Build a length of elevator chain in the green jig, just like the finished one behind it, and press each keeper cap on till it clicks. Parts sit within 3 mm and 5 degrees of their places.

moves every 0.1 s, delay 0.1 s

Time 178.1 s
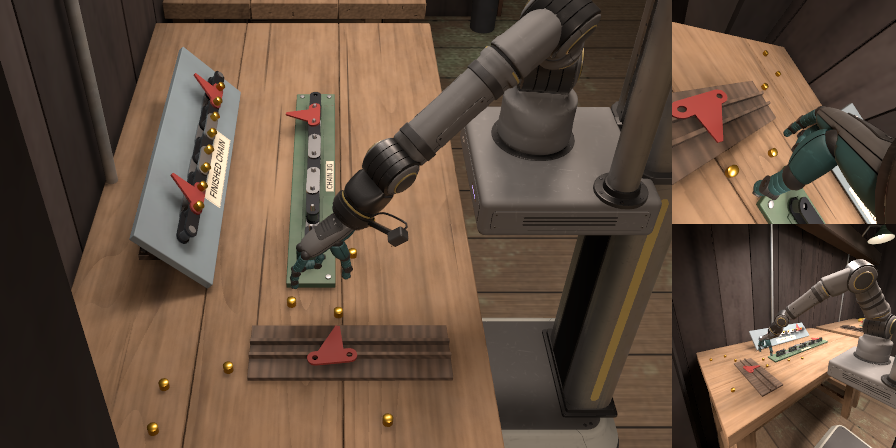C542 R495726469500600502404500471046t512499605i512579605m505537562e578641515

R504513439498490500500
R504516452499491500500
R502515466499493500500
R501510482499495500500
hold
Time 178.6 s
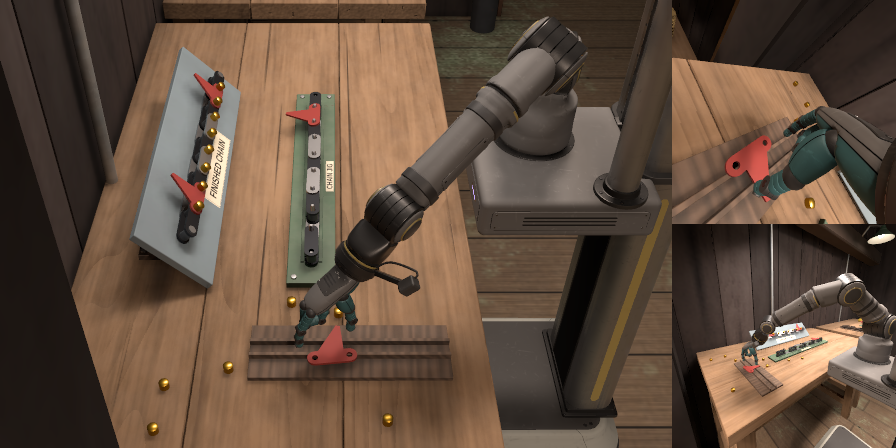C542 R497731450500600501408500461046t512499605i512579605m505537562e575650509

hold
R500499500
hold
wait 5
R499506501
R500512501
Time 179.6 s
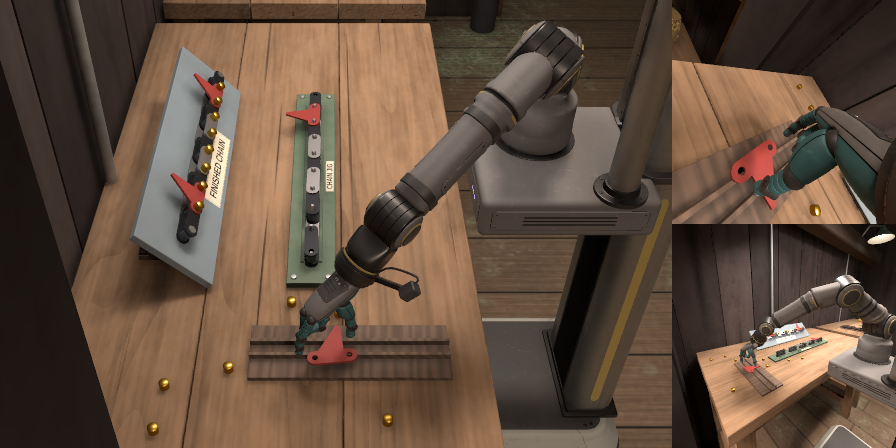C542 R497732449500600500409500460046t512499605i512579605m505537562e574652509

R500516501
R500514501t500501500i500499500
R500510501t500504501i500495501
R499506501t500501500i500499500
Rt500503500i500496500
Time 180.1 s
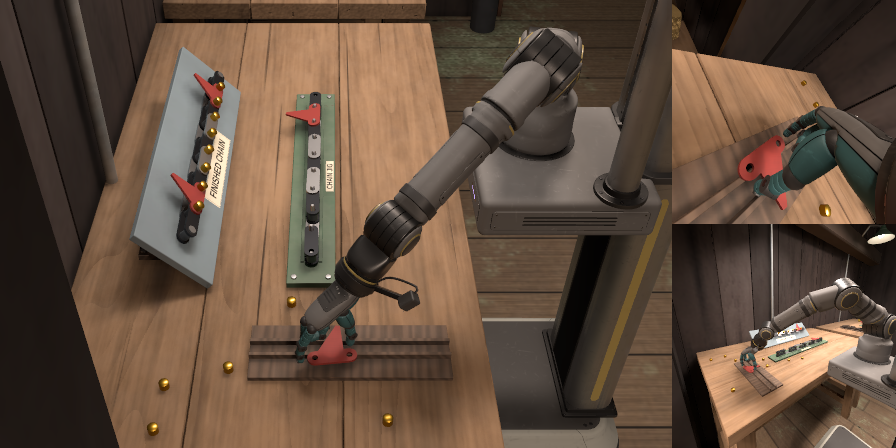C542 R497737449500600500409500460044t513500605i513578606m505537562e573654507

Rt500508500i500492500m500500498
Rt500499500i500502500m500500501
Rt500499500i500500499m500500501
R500499501t500502500i500496500
Rt501509500i501489500m500500497
Rt500499499i500498500m500500499
